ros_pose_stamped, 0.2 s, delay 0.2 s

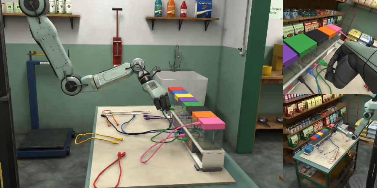R 651 -244 182, 36 0 -93, 2 -100 0, 0, tips 24 48 128, 25 65 132, 8 54 76, -13 52 67. Base. Camera 31 -1440 595, 37 90 -24, 93 -37 2
pose: {position: {x: 0.6508, y: -0.2441, z: 0.1816}, orientation: {x: -0.983, y: -0.010, z: -0.181, w: 0.000}}
gripper: {position: 0.0000}
thumb: {thumb_x: 0.0236, thumb_y: 0.0484, thumb_z: 0.1279}
index: {index_x: 0.0247, index_y: 0.0650, index_z: 0.1315}
middle: {middle_x: 0.0080, middle_y: 0.0544, middle_z: 0.0759}
ring: {ring_x: -0.0134, ring_y: 0.0517, ring_z: 0.0671}
base: {forward: 0.0000, left: 0.0000, turn_left: 0.000}

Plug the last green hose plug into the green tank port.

pose: {position: {x: 0.6891, y: -0.2455, z: 0.1948}, orientation: {x: -0.977, y: 0.027, z: -0.206, w: -0.039}}
thumb: {thumb_x: 0.0266, thumb_y: 0.0743, thumb_z: 0.1109}
index: {index_x: 0.0311, index_y: 0.0387, index_z: 0.1110}
middle: {middle_x: 0.0080, middle_y: 0.0544, middle_z: 0.0752}
ring: {ring_x: -0.0135, ring_y: 0.0517, ring_z: 0.0672}
base: {forward: -0.0002, left: 0.0000, turn_left: 0.000}
